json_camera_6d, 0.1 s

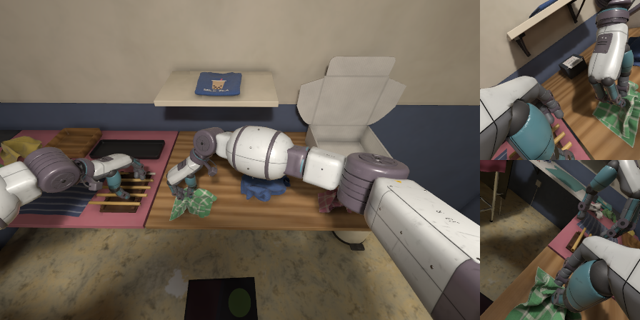R -200 129 806, 2 73 69, -99 11 -8, 0, tips 22 49 154, 30 71 155, 6 64 156. L -367 84 740, 9 65 76, -28 74 -61, 60, tips 21 -18 153, 30 -98 155, 6 -99 154. Base. Head 0 43. Camera 1504, 0 -73 -68
{"right": {"position": [-0.200, 0.129, 0.806], "rotation": [0.135, 0.677, -0.723, -0.991, 0.107, -0.084], "gripper": 0.000, "thumb": [0.022, 0.049, 0.154], "index": [0.030, 0.071, 0.155], "middle": [0.006, 0.064, 0.156]}, "left": {"position": [-0.367, 0.084, 0.740], "rotation": [0.955, 0.161, -0.248, -0.283, 0.744, -0.606], "gripper": 0.060, "thumb": [0.021, -0.018, 0.153], "index": [0.030, -0.098, 0.155], "middle": [0.006, -0.099, 0.154]}, "base": [0.000, 0.000, 0.000], "head": [-0.001, 0.752]}

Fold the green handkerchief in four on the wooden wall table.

{"right": {"position": [-0.201, 0.126, 0.802], "rotation": [0.135, 0.675, -0.725, -0.991, 0.107, -0.085], "gripper": 0.000, "thumb": [0.023, 0.067, 0.148], "index": [0.030, 0.061, 0.151], "middle": [0.006, 0.057, 0.153]}, "left": {"position": [-0.367, 0.085, 0.741], "rotation": [0.955, 0.161, -0.248, -0.283, 0.743, -0.606], "gripper": 0.060, "thumb": [0.021, -0.017, 0.153], "index": [0.030, -0.098, 0.155], "middle": [0.006, -0.099, 0.154]}, "base": [0.000, 0.000, 0.000], "head": [-0.003, 0.752]}
